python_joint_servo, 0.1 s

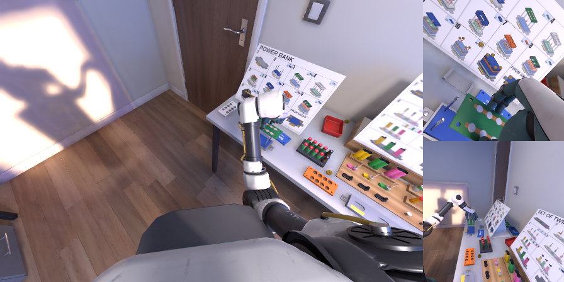R joints 23 -2 105 -30 -98 39, 491 -300 120, 1 0 -100, 63 -77 1, 41, tips 14 20 124, 23 75 125, 6 77 125, -10 43 56, -22 42 51. Torso joints 348. Base. Head -6 54. Camera 81 -10 637, 56 -7 -83, -11 -99 0
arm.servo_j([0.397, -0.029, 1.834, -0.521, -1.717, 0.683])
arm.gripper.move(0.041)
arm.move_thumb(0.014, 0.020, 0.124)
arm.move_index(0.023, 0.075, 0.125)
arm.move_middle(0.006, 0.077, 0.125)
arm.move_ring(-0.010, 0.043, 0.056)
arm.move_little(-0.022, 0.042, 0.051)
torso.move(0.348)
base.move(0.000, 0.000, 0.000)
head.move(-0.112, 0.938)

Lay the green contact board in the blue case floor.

arm.servo_j([0.395, -0.041, 1.830, -0.531, -1.711, 0.685])
arm.gripper.move(0.026)
arm.move_thumb(0.017, 0.039, 0.120)
arm.move_index(0.023, 0.067, 0.124)
arm.move_middle(0.006, 0.067, 0.122)
arm.move_ring(-0.010, 0.042, 0.056)
